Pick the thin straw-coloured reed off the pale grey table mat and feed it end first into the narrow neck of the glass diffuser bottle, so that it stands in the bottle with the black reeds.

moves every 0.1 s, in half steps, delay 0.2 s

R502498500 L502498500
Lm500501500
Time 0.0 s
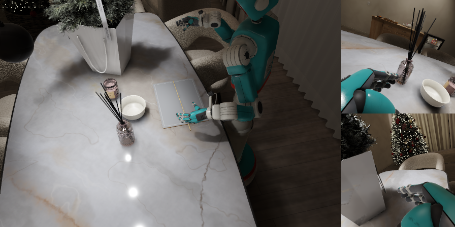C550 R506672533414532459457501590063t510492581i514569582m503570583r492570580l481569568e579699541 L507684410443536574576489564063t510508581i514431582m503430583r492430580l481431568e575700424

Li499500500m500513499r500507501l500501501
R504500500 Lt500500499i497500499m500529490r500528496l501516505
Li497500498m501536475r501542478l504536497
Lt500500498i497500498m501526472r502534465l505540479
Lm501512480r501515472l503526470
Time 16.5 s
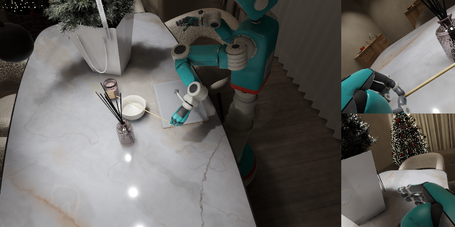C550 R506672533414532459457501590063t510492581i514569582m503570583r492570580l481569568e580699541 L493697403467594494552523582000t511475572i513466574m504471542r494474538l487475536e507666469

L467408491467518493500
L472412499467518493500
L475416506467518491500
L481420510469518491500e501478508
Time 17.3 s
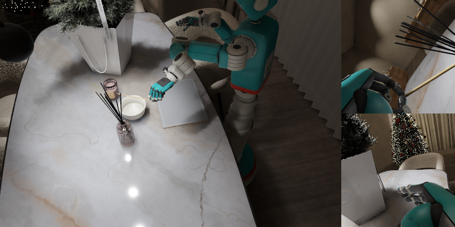C550 R506672533414532459457501590063t510492581i514569582m503570583r492570580l481569568e580699541 L480659401474587458575545548000t511475572i513466574m504471542r494474538l487475536e505657469

L488434519469518491500e494516483
L488436519467518491500e492520477
L488442519467518493500e493512473
L488446519469518493500e495502485
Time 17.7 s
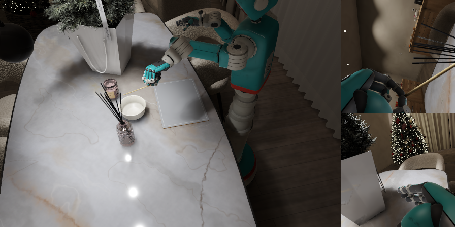C550 R506672533414532459457501590063t510492581i514569582m503570583r492570580l481569568e580699541 L476644404474577441583549527000t511475572i513466574m504471542r494474538l487475536e505656469

L488450519469518491500e497494492
L490452519467518491500
L490456519467518491500
L488460519469518491500
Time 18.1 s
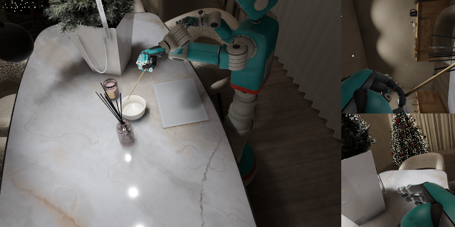C550 R506672533414532459457501590063t510492581i514569582m503570583r492570580l481569568e580699541 L473633408470563428589546504000t511475572i513466574m504471542r494474538l487475536e504656465

L488464519469518491500
L488466519469518493500
L486468519467518493500
L486470521467518491500
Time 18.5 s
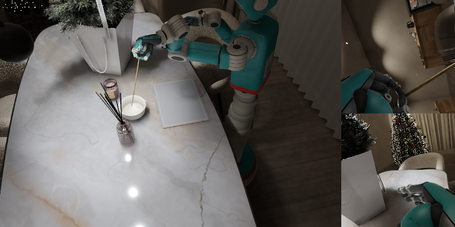C550 R506672533414532459457501590063t510492581i514569582m503570583r492570580l481569568e579699541 L469624412464547419591538482000t511475572i513466574m504471542r494474538l487475536e503654463

L488474521471516491500
L488478521475514493500
L488482521482510496500
L490486517488506497500
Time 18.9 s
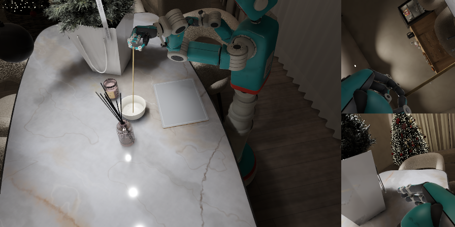C550 R506672533414532459457501590063t510492581i514569582m503570583r492570580l481569568e579699541 L466617416456531415589525463000t511475572i513466574m504471542r494474538l487475536e503653462

L497492512
hold
hold
hold
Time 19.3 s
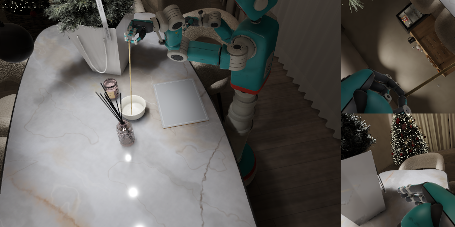C550 R506672533414532459457501590063t510492581i514569582m503570583r492570580l481569568e579699541 L463615420453524415588518456000t511475572i513466574m504471542r494474538l487475536e503653462

hold
hold
hold
L504496500
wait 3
L500500496
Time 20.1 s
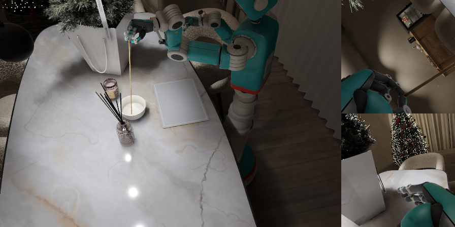C550 R506672533414532459457501590063t510492581i514569582m503570583r492570580l481569568e579699541 L463614420453524415588518456000t511475572i513466574m504471542r494474538l487475536e503652462

L495502489502500500500
L489502485
L486502480502500500500
L484504480502500500500
L484504480502500498500
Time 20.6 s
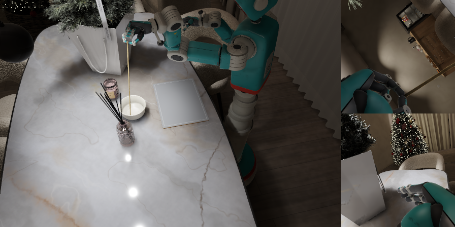C550 R506672533414532459457501590063t510492581i514569582m503570583r492570580l481569568e579699541 L461615418453525415588519456000t511475572i513466574m504471542r494474538l487475536e503652460

L486504480502500498500
L486502480
L488502483502500500500
L491502487
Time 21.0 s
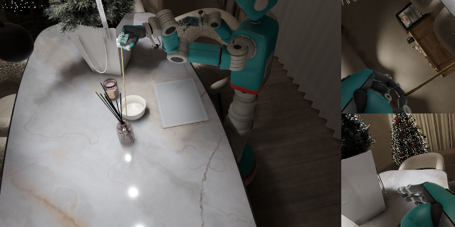C550 R506672533415532459457501590063t510492581i514569582m503570583r492570580l481569568e579699541 L457616413453526416588519457000t511475572i513466574m504471542r494474538l487475536e503651457

L499500494502502500500
L502498498
L504498500500500500500
hold
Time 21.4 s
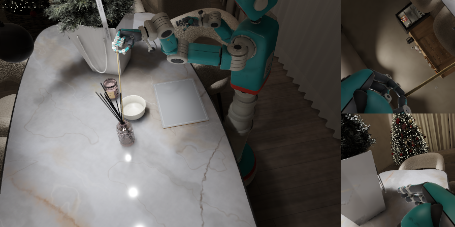C550 R506672533415532459457501590063t510492581i514569582m503570583r492570580l481569568e579699541 L454617410453528416588519456000t511475572i513466574m504471542r494474538l487475536e502651455

hold
L502500500
L502504500
L502508500
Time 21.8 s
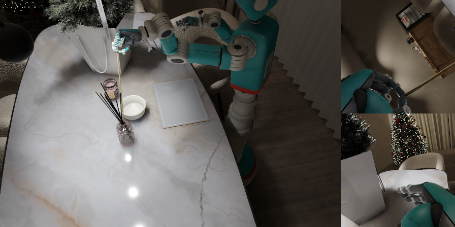C550 R506672533414532459457501590063t510492581i514569582m503570583r492570580l481569568e580699541 L454617410453528416588519456000t511475572i513466574m504471542r494474538l487475536e502650455

L502512500
L502516500
L504518500
L502520500
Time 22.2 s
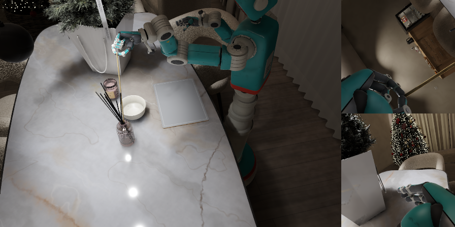C550 R506672533415532459457501590063t510492581i514569582m503570583r492570580l481569568e579699541 L454619410453528416588519456000t511475572i513466574m504471542r494474538l487475536e502652455

L502524500
L500532498e503526512
L500538498
L500544500
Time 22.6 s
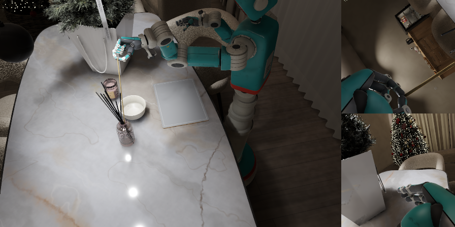C550 R506672533414532459457501590063t510492581i514569582m503570583r492570580l481569568e579699541 L453624410453528416588519456000t511475572i513466574m504471542r494474538l487475536e502656456

L500548498
L498550498
L498550498
L500550500
